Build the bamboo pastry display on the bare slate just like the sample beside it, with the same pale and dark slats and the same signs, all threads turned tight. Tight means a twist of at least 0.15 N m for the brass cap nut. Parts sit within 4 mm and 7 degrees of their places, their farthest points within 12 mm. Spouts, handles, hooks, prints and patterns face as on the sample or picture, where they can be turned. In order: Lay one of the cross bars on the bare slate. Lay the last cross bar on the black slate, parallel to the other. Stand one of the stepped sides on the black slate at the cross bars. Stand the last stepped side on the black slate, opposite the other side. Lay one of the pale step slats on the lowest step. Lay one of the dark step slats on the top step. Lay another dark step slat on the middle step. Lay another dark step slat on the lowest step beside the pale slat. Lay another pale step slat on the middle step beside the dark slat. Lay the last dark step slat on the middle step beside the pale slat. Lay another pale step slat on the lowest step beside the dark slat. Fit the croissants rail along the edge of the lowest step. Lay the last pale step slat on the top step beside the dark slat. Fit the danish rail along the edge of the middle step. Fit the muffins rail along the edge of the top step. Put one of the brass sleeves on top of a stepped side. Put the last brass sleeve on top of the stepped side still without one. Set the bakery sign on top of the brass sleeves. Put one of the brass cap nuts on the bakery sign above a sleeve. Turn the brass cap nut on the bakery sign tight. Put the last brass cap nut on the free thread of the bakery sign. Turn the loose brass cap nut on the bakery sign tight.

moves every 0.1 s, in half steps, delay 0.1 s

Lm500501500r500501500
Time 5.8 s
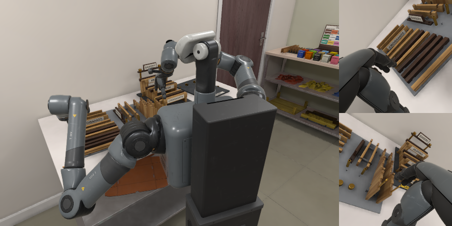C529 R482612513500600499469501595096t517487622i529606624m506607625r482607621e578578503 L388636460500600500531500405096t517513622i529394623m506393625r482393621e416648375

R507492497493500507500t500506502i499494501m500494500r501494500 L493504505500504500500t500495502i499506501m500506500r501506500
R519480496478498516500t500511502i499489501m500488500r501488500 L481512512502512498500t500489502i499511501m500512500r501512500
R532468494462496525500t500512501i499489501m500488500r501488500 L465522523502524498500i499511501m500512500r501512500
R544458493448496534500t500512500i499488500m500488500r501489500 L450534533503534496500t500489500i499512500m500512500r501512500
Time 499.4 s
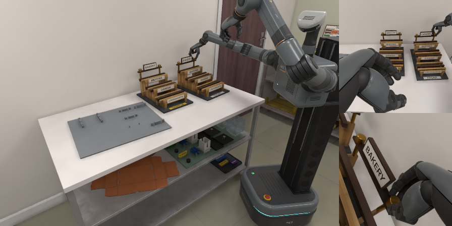C529 R546626729497600500405498531014t514531623i525562624m506563624r487541558e640598671 L574549540537585538582490444030t517476623i526430625m506430624r485430621e619566454

R502500500500522500500
R502500502500516500500
R502500502500512500500t511535483r500501499
R502500502500510500500
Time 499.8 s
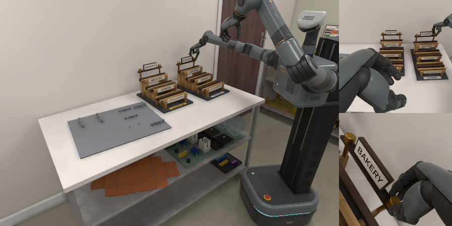C529 R546626729497600500411498545014t512532623i525561624m506563625r487542557e644598672 L574549540537585538582490444030t517476623i526430625m506430624r485430621e620566454

R502500502500510498500
R502500500500510498500
R502500500500510500500
R502500500500510500500
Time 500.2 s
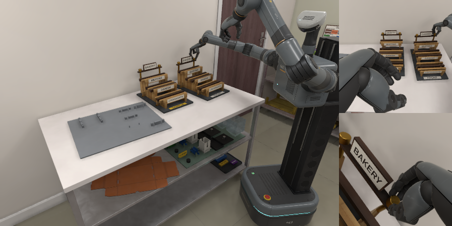C529 R546626729498600501414498551014t513532623i525561624m506563625r486543556e644598672 L574549540537585538582490444030t517476623i526430625m506430624r485430621e620566454

R502500500500510500500t512536483
R502500502500510500500
R502500502500510500500
R502500500500510498500
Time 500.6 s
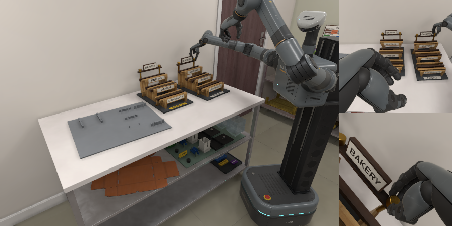C529 R546626729498600501417498556014t514531623i525562624m506563624r486543556e645598673 L574549540537585538582490444030t517476623i526430625m506430624r485430621e619566454

R504500501500510498500
R504500503500510500500
R504500501500510500500
R504500501500510500500
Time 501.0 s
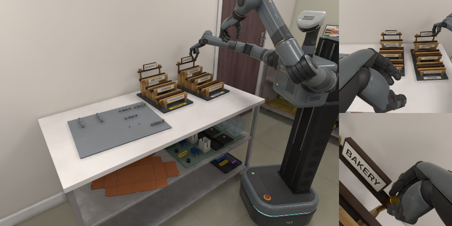C529 R546626729498600501421498561014t515531623i525562624m506563625r486543556e645598673 L574549540537585538582490444030t517476623i526430625m506430624r485430621e619566454

R502500500500498500500
hold
hold
hold
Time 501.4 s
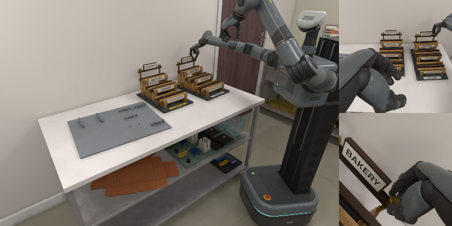C529 R546626729498600501421498561015t516531623i525562624m506563625r486543556e645598673 L574549540537585538582490443030t517476623i526430625m506430624r485430621e619566454

hold
Rt507525490i499488495m500487494
Rt502506499i500497499m500497499
Rt500499500i500501500m500501500
Rt500499500i500501500m500501500
R502500502t500498500i500501500m500501500
Rt500498500i500502500m500502500
Rt501494500i500505500m500505500r500499502
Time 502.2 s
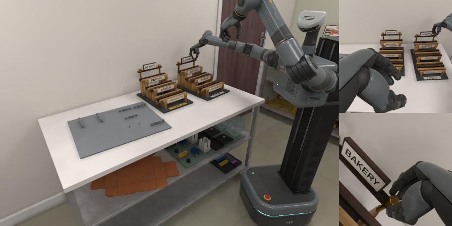C529 R547626729498600501421498562020t516529623i525565625m506565625r486543556e645598673 L574549540537585538582490443030t517476623i526430625m506430624r485430621e619566454

Ri501505500m500504500r500499505
Rt501497500r500499505
Ri500501500r500499505
Rr500499505
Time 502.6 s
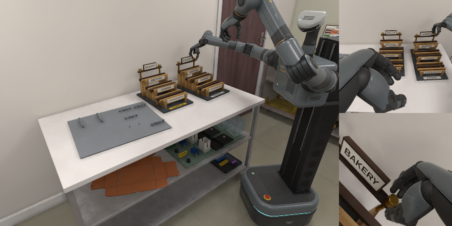C529 R547626729498600501421498562029t516524623i526570625m506570625r487542561e645598673 L574549540537585538582490443030t517476623i526430625m506430624r485430621e619566454

R498498498i500499500r500499504 L500500498
Rr500499503
hold
R502500500r500500501 L500500500
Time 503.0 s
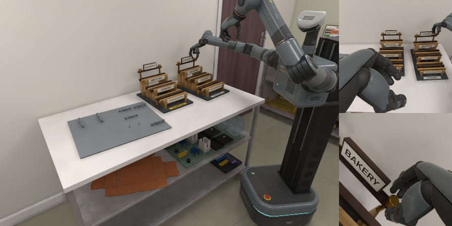C529 R546626729498600501421498562029t516524623i526569625m506570625r487540566e645598673 L574549540537585538582490443030t517476623i526430625m506430624r485430621e619566454

hold
hold
hold
R500496500
R500482500
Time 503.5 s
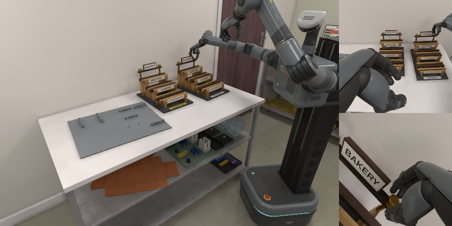C529 R547626729498600501421498562029t516524623i526569625m506570625r487540567e645598673 L574549540537585538582490444030t517476623i526430625m506430624r485430621e619566454

R500464500t500497501i500503500m500503500
R502446498t500492501i501509500m500508500
R509434498t500487500i501514500m500513500
R534432495t500487500i501513500m500512500
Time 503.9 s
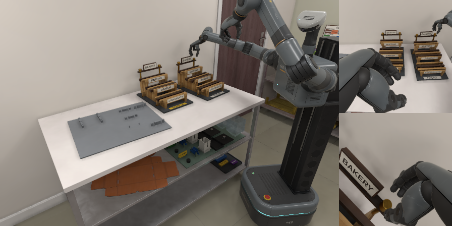C529 R547617729498600501421498562039t516519624i526575625m506575625r487540567e644596672 L574549540537585538582490444030t517476623i526430625m506430624r485430621e619566454

R557436489e553474513
R568444485e563492513 L504498501
R571456484e551524512
R568468487e537544510
